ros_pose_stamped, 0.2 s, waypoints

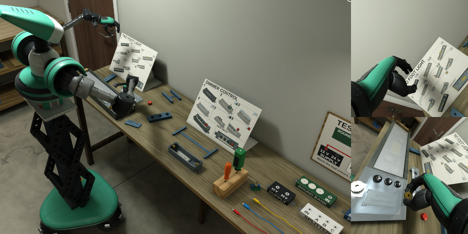R 445 -63 962, 0 0 -100, 35 94 0, 17, tips 16 29 124, 24 61 125, 6 62 125, -10 43 56, -22 42 51. L 603 283 1249, 35 2 -94, -88 34 -32, 40, tips 15 -19 124, 23 -74 125, 6 -74 126, -10 -40 66, -22 -39 60. Base. Camera -537 -1594 2232, 53 58 -62, 74 -67 2
right_pose: {position: {x: 0.4447, y: -0.0633, z: 0.9620}, orientation: {x: 0.176, y: 0.984, z: 0.001, w: 0.001}}
right_gripper: {position: 0.0173}
right_thumb: {thumb_x: 0.0157, thumb_y: 0.0291, thumb_z: 0.1244}
right_index: {index_x: 0.0238, index_y: 0.0605, index_z: 0.1251}
right_middle: {middle_x: 0.0062, middle_y: 0.0622, middle_z: 0.1254}
right_ring: {ring_x: -0.0102, ring_y: 0.0426, ring_z: 0.0559}
right_little: {little_x: -0.0221, little_y: 0.0423, little_z: 0.0508}
left_pose: {position: {x: 0.6030, y: 0.2832, z: 1.2492}, orientation: {x: -0.566, y: 0.804, z: -0.093, w: 0.154}}
left_gripper: {position: 0.0401}
left_thumb: {thumb_x: 0.0152, thumb_y: -0.0193, thumb_z: 0.1243}
left_index: {index_x: 0.0235, index_y: -0.0744, index_z: 0.1255}
left_middle: {middle_x: 0.0062, middle_y: -0.0743, middle_z: 0.1257}
left_ring: {ring_x: -0.0096, ring_y: -0.0402, ring_z: 0.0659}
left_little: {little_x: -0.0216, little_y: -0.0392, little_z: 0.0596}
base: {forward: 0.0000, left: 0.0000, turn_left: 0.000}

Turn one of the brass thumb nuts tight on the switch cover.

right_pose: {position: {x: 0.4462, y: -0.0631, z: 0.9603}, orientation: {x: 0.176, y: 0.984, z: 0.001, w: 0.001}}
right_gripper: {position: 0.0035}
right_thumb: {thumb_x: 0.0166, thumb_y: 0.0413, thumb_z: 0.1213}
right_index: {index_x: 0.0229, index_y: 0.0569, index_z: 0.1242}
right_middle: {middle_x: 0.0060, middle_y: 0.0548, middle_z: 0.1225}
right_ring: {ring_x: -0.0097, ring_y: 0.0413, ring_z: 0.0569}
right_little: {little_x: -0.0217, little_y: 0.0423, little_z: 0.0506}
left_pose: {position: {x: 0.6025, y: 0.2827, z: 1.2489}, orientation: {x: -0.566, y: 0.804, z: -0.093, w: 0.154}}
left_gripper: {position: 0.0394}
left_thumb: {thumb_x: 0.0153, thumb_y: -0.0194, thumb_z: 0.1243}
left_index: {index_x: 0.0236, index_y: -0.0745, index_z: 0.1257}
left_middle: {middle_x: 0.0062, middle_y: -0.0744, middle_z: 0.1257}
left_ring: {ring_x: -0.0096, ring_y: -0.0404, ring_z: 0.0659}
left_little: {little_x: -0.0207, little_y: -0.0395, little_z: 0.0595}
base: {forward: -0.0001, left: -0.0005, turn_left: 0.000}
